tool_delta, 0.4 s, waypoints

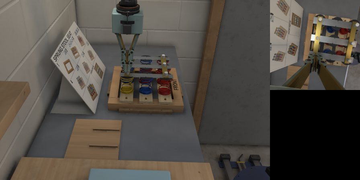R -20 550 1022, 0 100 0, 100 0 -2, 0. Base. Camera 1575, 1 55 84, 100 -2 0

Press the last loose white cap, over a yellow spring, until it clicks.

R510531456500501501540 B500500500
